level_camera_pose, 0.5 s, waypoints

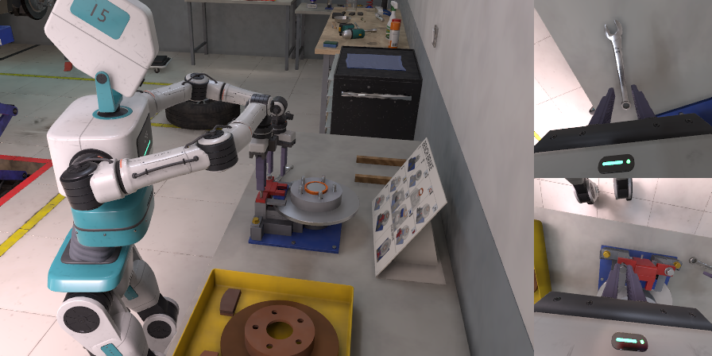R -15 742 1358, 0 100 0, 18 0 98, 16. L 40 864 1688, 0 100 0, 91 0 -41, 39. Base. Camera 909, 0 47 88, 100 0 0
R496685589500600500518500598016 L510716672500600500591500459039 B500500500

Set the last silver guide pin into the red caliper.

R496689589500600500500500600000
